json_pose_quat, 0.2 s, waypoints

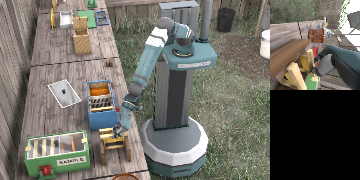R 620 -507 120, 5 -70 -71, 100 1 7, 3, tips 16 35 123, 16 60 125, 6 44 63. Base. Camera 1681 -575 1222, -77 13 -62, 17 98 -1
{"arm": {"position": [0.620, -0.507, 0.120], "rotation": [0.290, 0.660, 0.648, -0.244], "gripper": 0.003, "thumb": [0.016, 0.035, 0.123], "index": [0.016, 0.060, 0.125], "middle": [0.006, 0.044, 0.063]}, "base": [0.000, 0.000, 0.000]}

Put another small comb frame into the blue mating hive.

{"arm": {"position": [0.628, -0.519, 0.210], "rotation": [0.291, 0.659, 0.650, -0.242], "gripper": 0.000, "thumb": [0.017, 0.047, 0.119], "index": [0.018, 0.048, 0.120], "middle": [0.006, 0.045, 0.062]}, "base": [0.001, 0.000, 0.000]}
